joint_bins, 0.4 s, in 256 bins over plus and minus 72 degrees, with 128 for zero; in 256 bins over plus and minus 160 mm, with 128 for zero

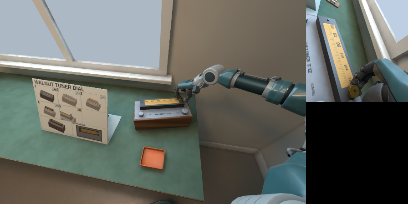R joints 94 74 -105 99 95 -43 -10, 548 -303 955, 0 0 -100, 84 55 0, 29, tips 15 25 124, 24 69 125, 6 69 125, -10 41 63, -22 40 57. Torso joints 712. Base. Camera 130 -26 1433, 66 -17 -73, -26 -97 0

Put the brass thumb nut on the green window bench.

137 125 116 144 71 113 227 79 128 128 128 128 129 128 128 128 128 128 128 131 128 128 129 130 128 128 128
